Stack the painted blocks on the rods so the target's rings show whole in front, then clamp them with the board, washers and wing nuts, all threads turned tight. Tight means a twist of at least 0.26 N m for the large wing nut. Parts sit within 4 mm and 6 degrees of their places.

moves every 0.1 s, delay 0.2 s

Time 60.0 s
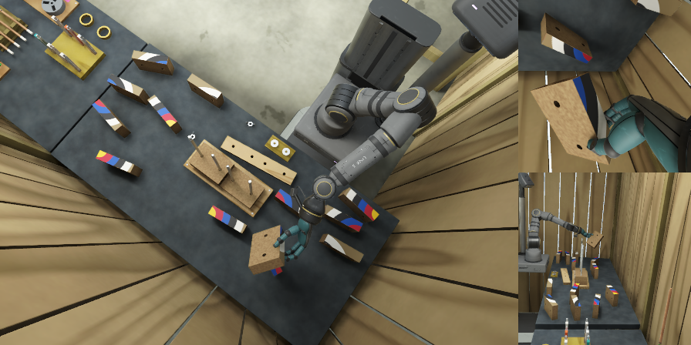C578 R509738255424491435543568441028t514518605i517558605m503558605e598706342

R471460572518469529500e483489511
R472466573517468529500e474487509
R471476574517468529500t499522494e466484510
R471486575516467529500e458483513
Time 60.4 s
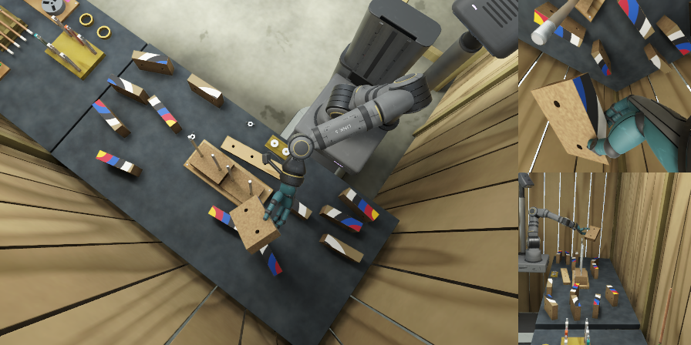C578 R503727273450487415535587466028t514518605i517558605m503558605e593702348

R470500575515467529500
R470511573514467527500
R473521560511472523500
R479524544508479517500
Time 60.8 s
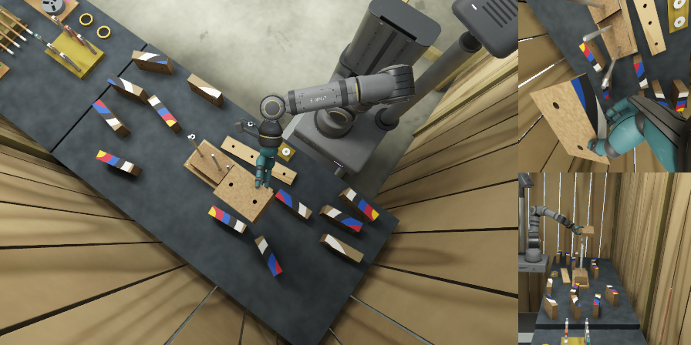C578 R496726295486493401515599491028t513518605i517558605m503559605e579697353

R486519525505488511500
R493511512
R497504504501498502500
hold
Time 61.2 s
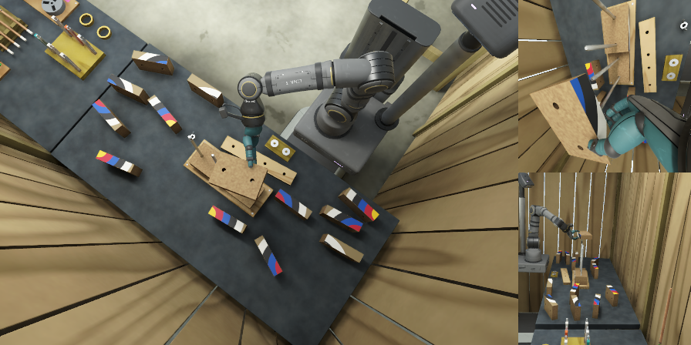C578 R492733307505500400501600500028t513518605i517558605m503559605e569695358

hold
hold
R501499500500506501500
R502499500500511501500
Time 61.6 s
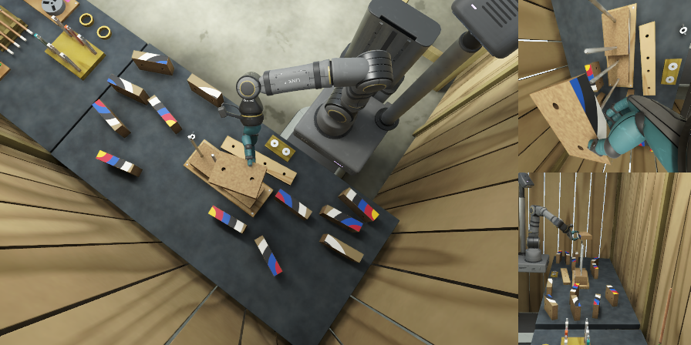C578 R491733307506500400500600500028t513518605i517558605m503559605e569695358

R504499500501516502500
R504499500501518502500
R505499501501518502500
R504499500500518501500e533511479
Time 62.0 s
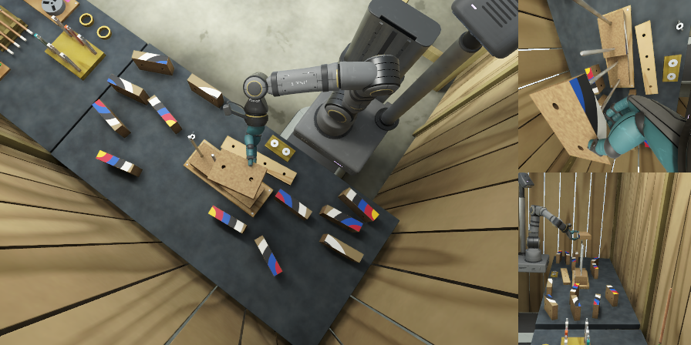C578 R492733307490501401499600501028t513518605i517558605m503559605e576696354

R503499500500513501500
R501500500
hold
Rt500521494m500492497
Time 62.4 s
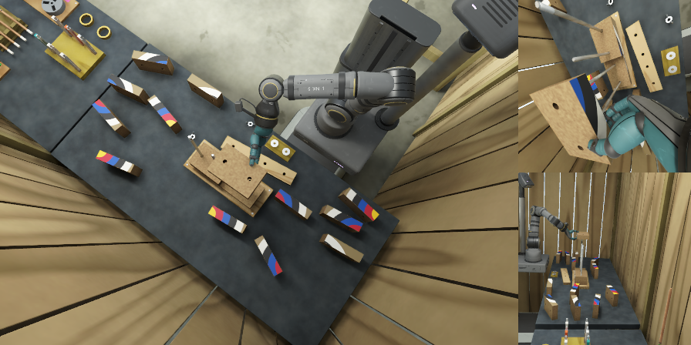C578 R493733307476501403498600501028t513518605i517558605m503559605e585699349

hold
hold
R500503500
R500507500500500499500
